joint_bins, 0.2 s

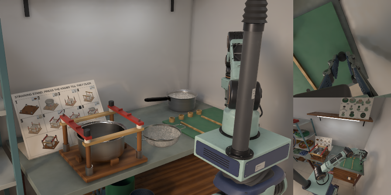R joints 44 61 -4 60 0 55 -38, 481 -494 916, 0 -9 -100, -14 -99 9, 24. Torso joints 425. Base. Camera -652 916 1551, 77 -55 -32, -58 -82 1

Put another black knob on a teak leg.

119 103 127 168 127 114 136 3 128 128 128 128
